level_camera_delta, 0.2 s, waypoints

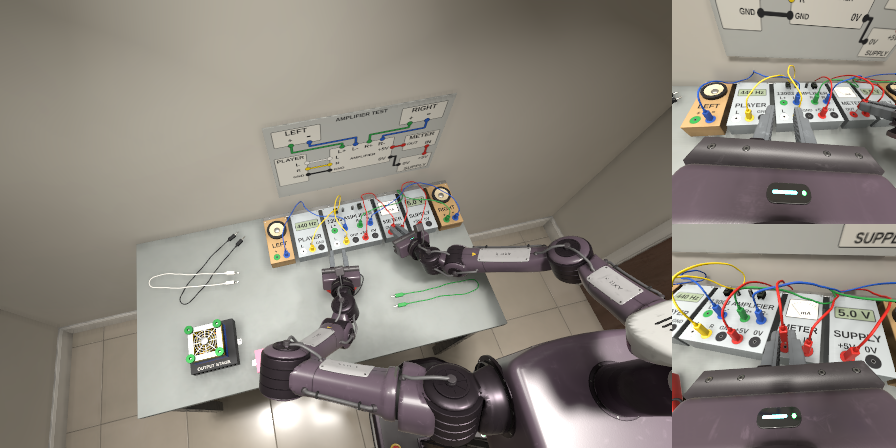R 209 1175 575, -41 51 76, 88 0 48, 11. L 11 1112 454, -9 37 92, 99 0 10, 27. Base. Camera 2067, 0 89 45, 100 0 0

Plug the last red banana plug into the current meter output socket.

R499507500500500500489 L500500501500500500500 B500500500
